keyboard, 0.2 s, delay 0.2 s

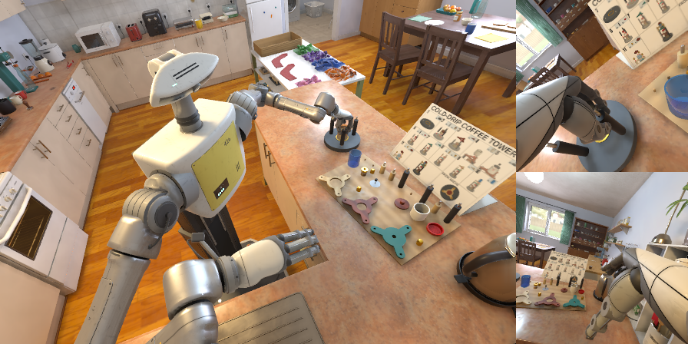R -1 511 258, 44 77 46, 85 -52 5, 104, tips 9 -10 133, 25 112 135, 7 113 135, -11 113 131. L 349 803 1032, 3 100 2, -96 4 -29, 12, tips 16 -36 133, 27 -66 135, 6 -63 134, -11 -47 60. Base. Camera 927, -9 71 70, 99 13 0

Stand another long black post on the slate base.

L> f4 x12 thumb 1 -7 -4 index -1 4 -2 middle 0 3 -2
